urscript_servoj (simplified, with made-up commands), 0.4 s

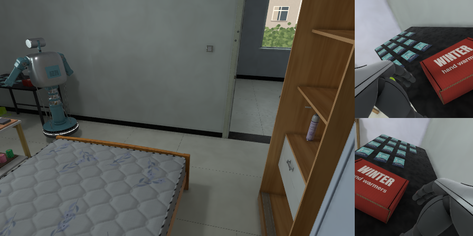R joints 17 27 -9 126 32 -84 35, 467 -199 211, 1 34 -94, 100 -2 0, 83, tips 15 -2 125, 21 96 125, 4 96 126. L joints 30 34 -36 130 21 -87 63, 456 131 211, 3 -30 -95, -99 -10 0, 83, tips 15 2 124, 21 -96 126, 4 -95 125. Torso joints 283. Base. Camera -3059 1482 1118, 50 -75 -44, -83 -56 1
right: servoj([0.3017, 0.4789, -0.1542, 2.2016, 0.5669, -1.4739, 0.6079])
right: rq_move(34)
right: set_thumb([0.015, -0.002, 0.125])
right: set_index([0.021, 0.096, 0.125])
right: set_middle([0.004, 0.096, 0.126])
left: servoj([0.5201, 0.5874, -0.6351, 2.2638, 0.3631, -1.5134, 1.0993])
left: rq_move(35)
left: set_thumb([0.015, 0.002, 0.124])
left: set_index([0.021, -0.096, 0.126])
left: set_middle([0.004, -0.095, 0.125])
set_torso([0.283])
set_base([0.000, 0.000, 0.0000])

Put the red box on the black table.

halt
